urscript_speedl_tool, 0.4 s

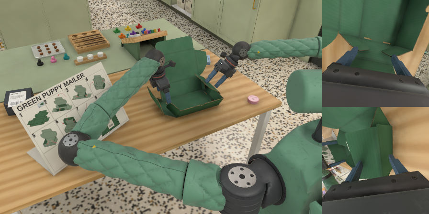R 263 813 1213, -60 78 -16, 68 61 41, 75. L 17 816 1114, 20 97 11, 42 2 -91, 97. Base. Camera 910, 0 62 78, 100 0 0

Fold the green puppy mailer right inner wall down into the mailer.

speedl(in_tool([-0.002, 0.002, -0.003, 0.00, 0.00, 0.00]), a=5) # right
rq_move(79) # right
speedl(in_tool([0.069, 0.003, 0.025, 0.01, 0.00, -0.01]), a=5) # left
rq_move(94) # left
set_base([0.000, 0.000, 0.003])
